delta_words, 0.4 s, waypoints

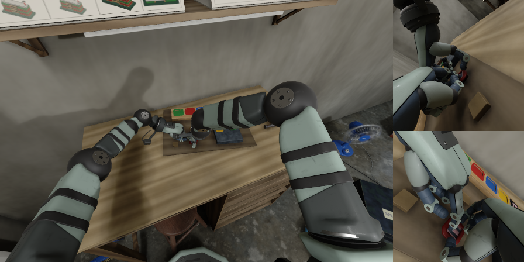R -12 574 452, -11 99 -7, 5 8 100, 18, tips 14 18 91, 14 61 92, 6 36 62, -9 34 55. L -66 578 463, 31 95 4, -95 31 -3, 0, tips 27 -65 79, 24 -85 104, 5 -34 54, -8 -32 49. Base. Head -8 48. Camera 591, 0 74 67, 100 0 0

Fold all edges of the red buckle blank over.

R up 6 away 1 tipright 1 open 10t499494500i499508499m500500500r500500500 L left 9 up 19 near 3 tipnear 1 tipleft 4t500500500i498514502m500500501r500500500 B500500500
